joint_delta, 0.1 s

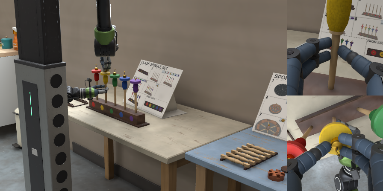R joints -46 9 93 15 -68 155, 412 154 265, -1 -4 -100, -35 -94 4, 11, tips 0 -14 144, 12 13 145, -12 14 146. L joints -5 -16 51 141 -61 -69, 403 150 146, 100 3 0, 3 -100 0, 7, tips 0 11 145, 12 -12 146, -12 -12 146. Torso joints 837. Base. Camera -1139 -1610 740, 70 66 -26, 68 -73 0

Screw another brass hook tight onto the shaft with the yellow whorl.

R531531459663373179501t500500500i500500500m500499500 L678516490243386607493t500489496i500511495m500510496 B500500500
